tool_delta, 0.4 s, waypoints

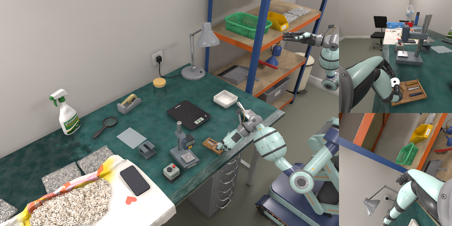R 644 695 1432, -100 -4 -7, -8 26 96, 96, tips 15 -12 123, 21 106 124, 4 106 125, -13 107 122. L 212 1024 935, -41 83 38, 62 -5 78, 14, tips 18 -26 107, 17 -65 109, 6 -44 64, -10 -41 57. Camera 1072, -2 65 76, 100 4 0

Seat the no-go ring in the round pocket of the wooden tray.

R500500500500500500500 L489510510498500502486t500495497i501507497m500499499r500499499
